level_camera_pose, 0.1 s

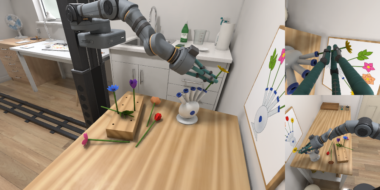R 308 271 571, 87 49 -4, 39 -66 64, 10. Base. Camera 464, 0 52 85, 100 0 0
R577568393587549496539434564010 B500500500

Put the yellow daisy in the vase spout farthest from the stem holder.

R577568393587549496540435564029
